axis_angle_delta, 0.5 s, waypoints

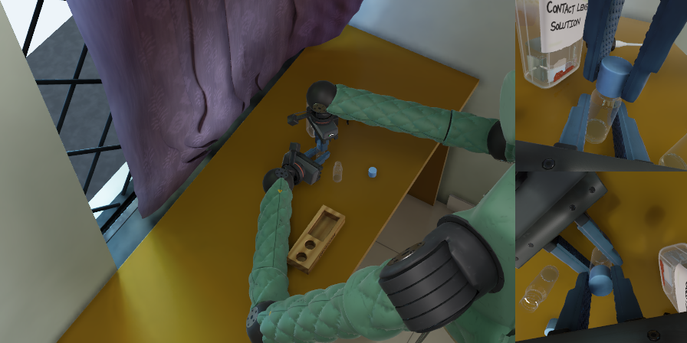R 773 -90 82, 0 0 -100, 98 -21 0, 22. L 774 -93 32, 22 -92 -31, -97 -23 0, 24. Base. Camera -255 763 1860, 49 -30 -82, -58 -81 -5

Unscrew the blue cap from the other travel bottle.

right position: 0.1 0.1 0.1; rotation: -0.01 -0.01 1.00 17.6; gripper: 0.0
left position: 0.0 0.0 0.0; rotation: 0.06 -0.99 -0.11 0.1; gripper: 0.0
base: 0.0 0.0 0.0
